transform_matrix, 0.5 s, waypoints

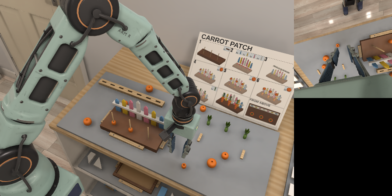R 384 -271 110, -1 1 -100, 0 100 1, 34. Base. Camera -95 -427 912, 59 34 -73, 47 -88 -3
matrix: -1.000 0.002 -0.010 0.384 0.001 1.000 0.007 -0.271 0.010 0.007 -1.000 0.110; gripper: 0.034
base: 0.000 0.000 0.000

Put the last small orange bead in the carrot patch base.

matrix: -1.000 0.002 0.001 0.380 0.002 1.000 0.006 -0.296 -0.001 0.006 -1.000 0.062
